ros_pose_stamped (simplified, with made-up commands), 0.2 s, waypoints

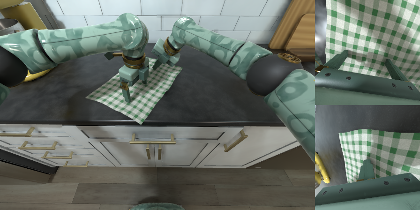R 711 10 182, 29 49 -82, -16 -82 -55, 0. L 546 83 179, 4 8 -100, 89 -46 0, 110. Base. Head 0 50. Camera 191 0 507, 64 0 -77, 0 -100 0
right_pose: {position: {x: 0.7108, y: 0.0104, z: 0.1825}, orientation: {x: -0.947, y: 0.119, z: -0.116, w: 0.275}}
right_gripper: {position: 0.0000}
left_pose: {position: {x: 0.5462, y: 0.0832, z: 0.1790}, orientation: {x: -0.854, y: -0.518, z: -0.037, w: 0.022}}
left_gripper: {position: 0.1100}
base: {forward: 0.0000, left: 0.0000, turn_left: 0.000}
head: {pan: 0.000, tilt: 0.873}

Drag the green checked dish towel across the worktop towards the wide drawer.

right_pose: {position: {x: 0.7128, y: 0.0024, z: 0.1805}, orientation: {x: -0.951, y: 0.078, z: -0.128, w: 0.269}}
right_gripper: {position: 0.0003}
left_pose: {position: {x: 0.5462, y: 0.0632, z: 0.1790}, orientation: {x: -0.852, y: -0.523, z: -0.034, w: 0.020}}
base: {forward: 0.0000, left: -0.0002, turn_left: 0.000}
head: {pan: 0.000, tilt: 0.865}
